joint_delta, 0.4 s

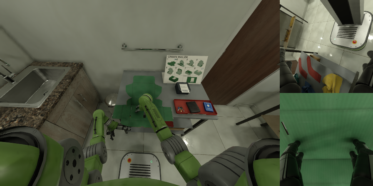R joints -26 -15 61 47 25 -100 -34, 502 -19 818, 21 0 -98, 0 100 0, 126, tips 18 -75 146, 18 76 145, -18 74 147, -18 -74 147. L joints 22 -21 52 41 83 -139 -51, 309 162 750, -33 -66 -68, -27 75 -60, 126, tips 19 101 127, 18 -102 129, -18 -97 133, -18 102 129. Torso joints 747. Base. Camera 106 6 1587, 61 3 -79, 5 -100 0

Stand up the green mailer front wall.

R501497489502492518493494t501502501i500493503m500500500 L434393618660413520548500t500500499i500500500m500491493r500501499 B500500500
